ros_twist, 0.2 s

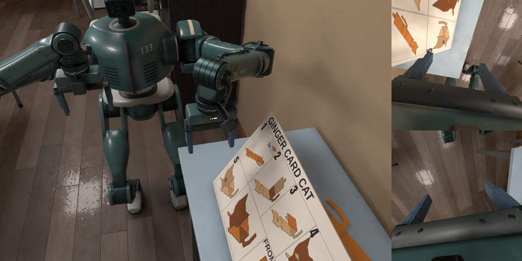R 332 -118 230, 0 0 -100, 0 100 0, 110. L 529 188 222, 0 0 -100, 1 -100 0, 92. Base. Camera 1077 67 799, -72 11 -68, 17 99 -2

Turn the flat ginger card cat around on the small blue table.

right_twist: {linear: {x: 0.000, y: 0.000, z: 0.000}, angular: {x: 0.00, y: 0.00, z: 0.00}}
right_gripper: {position: 0.110}
left_twist: {linear: {x: -0.192, y: 0.076, z: -0.047}, angular: {x: 0.01, y: -0.02, z: 0.07}}
left_gripper: {position: 0.088}
cmd_vel: {linear: {x: 0.002, y: 0.000}, angular: {z: 0.00}}
